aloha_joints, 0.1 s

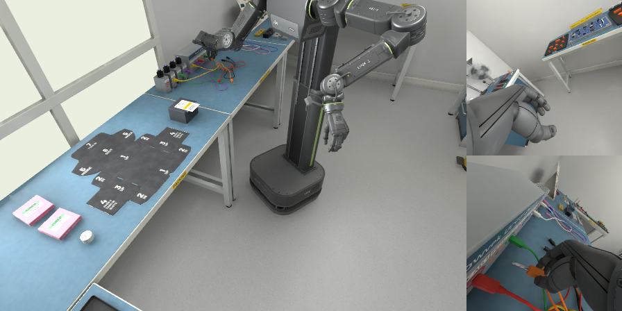R joints 29 15 86 66 -64 -73 84, 185 -665 862, 3 -8 -100, -92 -39 0, 8, tips 12 28 105, 21 48 106, 5 50 105, -8 36 47, -18 35 42. L joints 58 99 -88 113 39 -63 112, 361 559 1032, 8 -2 -100, -29 -96 0, 26, tips 13 -20 104, 20 -59 106, 5 -59 105, -8 -34 56, -18 -33 50. Torso joints 881. Base. Camera 1002 1028 1677, -36 -64 -68, -85 52 -4
[1.018, 1.730, -1.544, 1.980, 0.687, -1.099, 1.953, 0.32, 0.013, -0.020, 0.104, 0.020, -0.059, 0.106, 0.005, -0.059, 0.105, -0.008, -0.034, 0.056, -0.018, -0.033, 0.050, 0.502, 0.269, 1.493, 1.154, -1.115, -1.269, 1.468, 0.10, 0.012, 0.028, 0.105, 0.021, 0.048, 0.106, 0.005, 0.050, 0.105, -0.008, 0.036, 0.047, -0.018, 0.035, 0.042, 0.881, 0.000, 0.000, 0.000]

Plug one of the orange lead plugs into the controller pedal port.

[1.017, 1.730, -1.544, 1.980, 0.687, -1.098, 1.953, 0.32, 0.013, -0.020, 0.104, 0.020, -0.059, 0.106, 0.005, -0.059, 0.105, -0.008, -0.034, 0.056, -0.018, -0.033, 0.050, 0.559, 0.328, 1.538, 1.043, -1.205, -1.242, 1.533, 0.00, 0.015, 0.048, 0.097, 0.017, 0.036, 0.101, 0.005, 0.043, 0.102, -0.008, 0.036, 0.047, -0.018, 0.034, 0.043, 0.881, 0.000, 0.000, 0.000]
